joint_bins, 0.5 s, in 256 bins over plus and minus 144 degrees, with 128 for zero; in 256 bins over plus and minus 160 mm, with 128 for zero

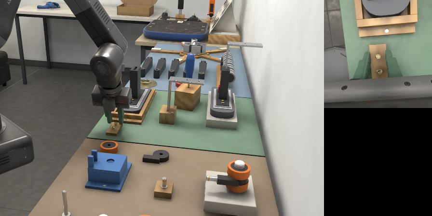R joints 27 41 106 38 29 -95, 424 -166 792, 27 20 -94, 58 -81 0, 27. Torso joints 414. Base. Camera -200 -957 1267, 67 63 -40, 70 -72 3

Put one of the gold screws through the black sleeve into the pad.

128 129 128 128 128 128 0 128 128 128 128
